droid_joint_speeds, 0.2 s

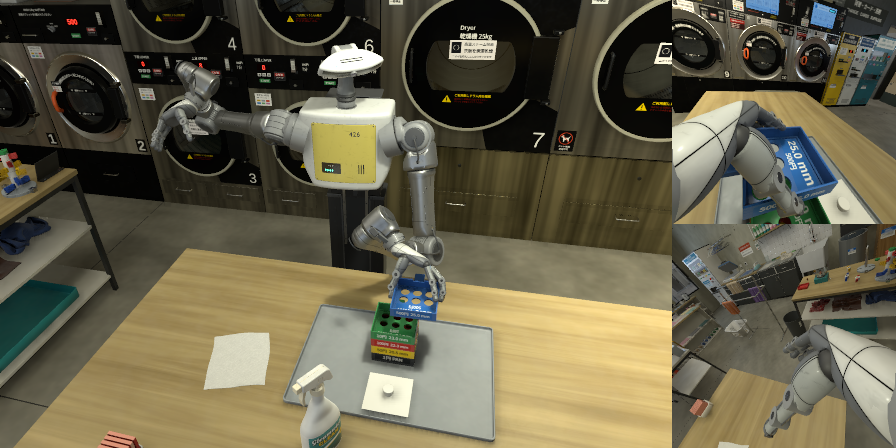R joints -48 69 99 132 -96 94 -66, 298 -523 1273, 79 22 -58, 11 -97 -23, 104, tips 9 -10 133, 25 112 135, 7 113 135, -11 113 131. L joints 20 12 -24 119 -41 -108 106, 599 275 991, 69 4 -72, -7 -99 -13, 104, tips 9 12 131, 25 -108 136, 6 -119 133, -11 -120 127. Torso joints 735. Base. Camera 1604 309 1876, -82 -19 -55, -20 98 -4

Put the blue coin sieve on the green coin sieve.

[0.00, 0.01, 0.01, 0.01, 0.01, 0.01, 0.02, 0.00, 0.000, 0.000, 0.000, 0.000, 0.000, 0.000, 0.000, 0.000, 0.000, 0.000, 0.000, 0.000, 0.01, -0.22, -0.29, -0.32, -0.31, -0.05, 0.24, 0.09, -0.005, 0.000, 0.000, 0.000, 0.000, 0.000, 0.000, 0.000, 0.000, 0.000, 0.000, 0.000, -0.001, 0.000, 0.000, 0.00]
